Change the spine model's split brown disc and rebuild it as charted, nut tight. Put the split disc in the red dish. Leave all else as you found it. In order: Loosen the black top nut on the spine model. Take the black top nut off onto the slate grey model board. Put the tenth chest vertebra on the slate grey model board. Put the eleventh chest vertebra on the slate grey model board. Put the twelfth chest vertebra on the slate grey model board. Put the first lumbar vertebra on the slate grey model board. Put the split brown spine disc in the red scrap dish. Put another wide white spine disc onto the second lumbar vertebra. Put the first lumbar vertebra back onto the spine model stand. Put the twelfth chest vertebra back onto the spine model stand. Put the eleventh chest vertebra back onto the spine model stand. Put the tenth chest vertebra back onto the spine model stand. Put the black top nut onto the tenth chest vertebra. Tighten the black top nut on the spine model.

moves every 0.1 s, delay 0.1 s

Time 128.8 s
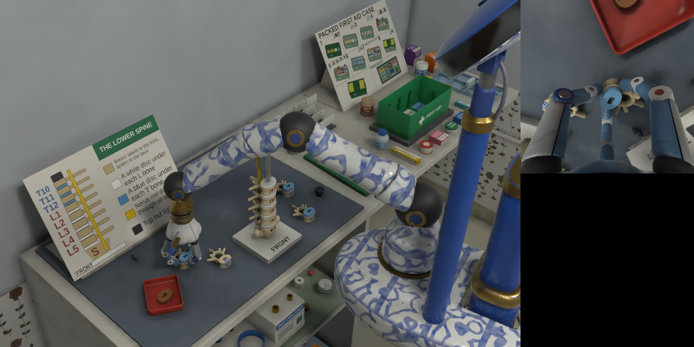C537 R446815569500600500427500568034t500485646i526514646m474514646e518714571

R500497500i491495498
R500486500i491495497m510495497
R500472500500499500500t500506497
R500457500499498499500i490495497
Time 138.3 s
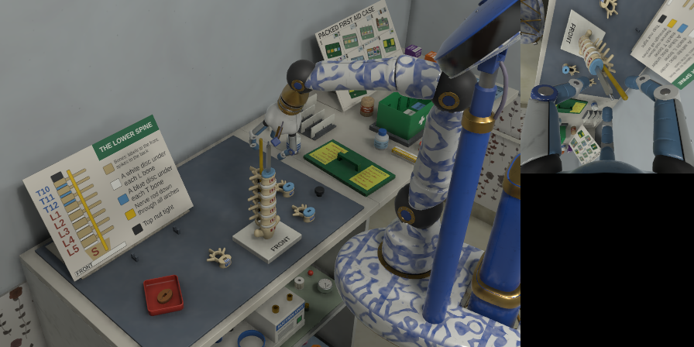C537 R503735592471592527433461563060t500462646i533519647m467519647e595670543

R500482500
hold
hold
hold
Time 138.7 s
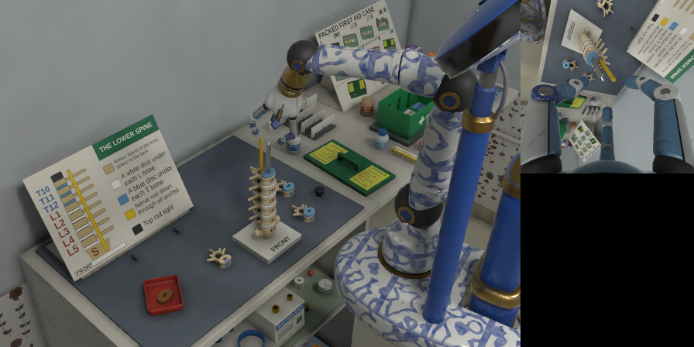C537 R503726592472592527433461563060t500462646i533519647m467519647e595670543

R503500514499501499500i499500500m501499500
R508499529498501498500t500504500i494497499m506497499
R512500543497500497500t500502500i498499500m502499500
R515501549497500497500i497498499m503498499
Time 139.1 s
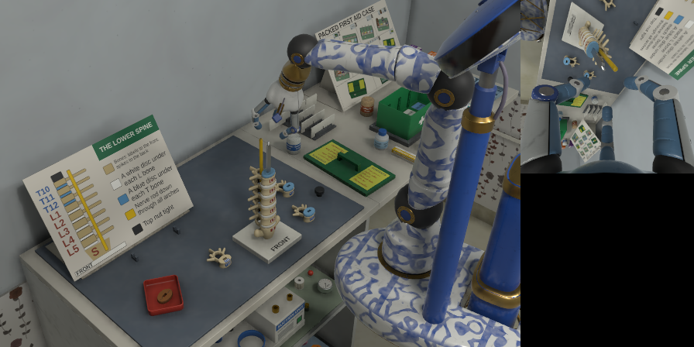C537 R505726600474593525433463564054t500464646i530517646m470518646e593670545

R516506552497500496500t500501500i500500501m499500500
R516510552496500496500i500500501
R515516551496500496500i501500500
R514522548497500496500
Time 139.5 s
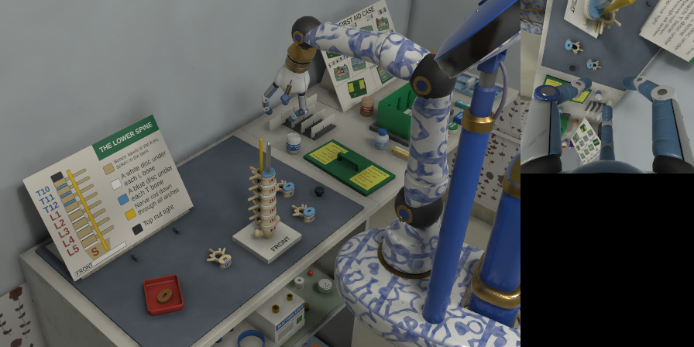C537 R512729622479596519431471566053t500466646i530517647m470517646e586669554

R512530542497500496500
R510537537496500495500
R508543530496500495500
R506548524496500496500
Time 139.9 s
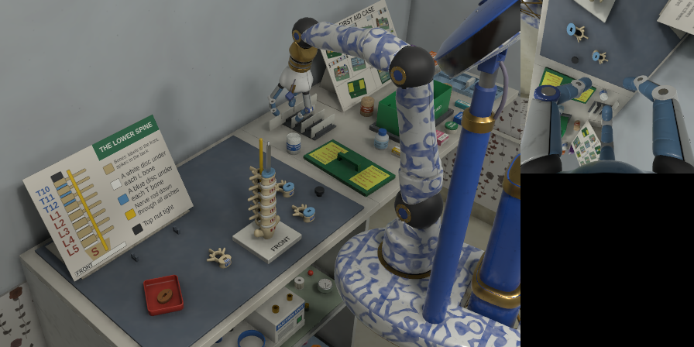C537 R516743639485598513429480567053t500466646i530517646m470517646e578672567

R503550516497500496500
R502552511497500496500e488511526
R500554506497500496500
R500553503498500497500
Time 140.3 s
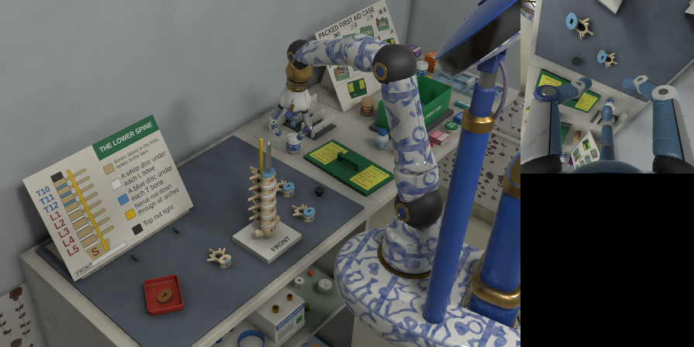C537 R518765646492599508428489568053t500466646i530517646m470517646e571676579

R499554501498500497500
R498554500497500497500
R499554501497500497500
R499552501497500497500
